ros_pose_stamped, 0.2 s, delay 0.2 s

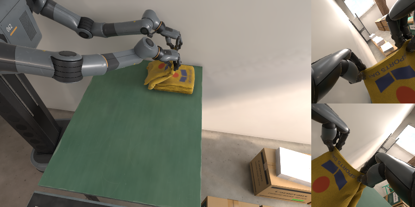R 770 39 176, 24 16 -96, 95 14 26, 1, tips 20 35 124, 24 53 126, 6 52 125, -13 48 121. L 797 178 175, 26 -4 -97, -96 13 -26, 0, tips 9 -37 123, 24 -51 125, 6 -56 127, -13 -47 121. Base. Camera 635 -767 858, 4 63 -78, 100 -4 2
right_pose: {position: {x: 0.7700, y: 0.0386, z: 0.1763}, orientation: {x: 0.639, y: 0.755, z: 0.141, w: 0.040}}
right_gripper: {position: 0.0013}
right_thumb: {thumb_x: 0.0204, thumb_y: 0.0349, thumb_z: 0.1239}
right_index: {index_x: 0.0240, index_y: 0.0534, index_z: 0.1258}
right_middle: {middle_x: 0.0056, middle_y: 0.0520, middle_z: 0.1250}
right_ring: {ring_x: -0.0126, ring_y: 0.0478, ring_z: 0.1211}
left_pose: {position: {x: 0.7966, y: 0.1776, z: 0.1754}, orientation: {x: -0.652, y: 0.747, z: -0.102, w: 0.083}}
left_gripper: {position: 0.0003}
left_thumb: {thumb_x: 0.0090, thumb_y: -0.0367, thumb_z: 0.1232}
left_index: {index_x: 0.0238, index_y: -0.0506, index_z: 0.1250}
left_middle: {middle_x: 0.0056, middle_y: -0.0564, middle_z: 0.1270}
left_ring: {ring_x: -0.0126, ring_y: -0.0474, ring_z: 0.1213}
base: {forward: 0.0000, left: 0.0000, turn_left: 0.000}

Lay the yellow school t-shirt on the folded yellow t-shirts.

right_pose: {position: {x: 0.7775, y: 0.0371, z: 0.1721}, orientation: {x: 0.638, y: 0.756, z: 0.141, w: 0.041}}
right_gripper: {position: 0.0000}
right_thumb: {thumb_x: 0.0232, thumb_y: 0.0774, thumb_z: 0.1009}
right_index: {index_x: 0.0217, index_y: 0.0246, index_z: 0.1115}
right_middle: {middle_x: 0.0056, middle_y: 0.0391, middle_z: 0.1179}
right_ring: {ring_x: -0.0122, ring_y: 0.0480, ring_z: 0.1208}
left_pose: {position: {x: 0.8038, y: 0.1759, z: 0.1708}, orientation: {x: -0.652, y: 0.747, z: -0.105, w: 0.081}}
left_gripper: {position: 0.0000}
left_thumb: {thumb_x: 0.0232, thumb_y: -0.0788, thumb_z: 0.0995}
left_index: {index_x: 0.0219, index_y: -0.0259, index_z: 0.1117}
left_middle: {middle_x: 0.0056, middle_y: -0.0378, middle_z: 0.1171}
left_ring: {ring_x: -0.0131, ring_y: -0.0481, ring_z: 0.1211}
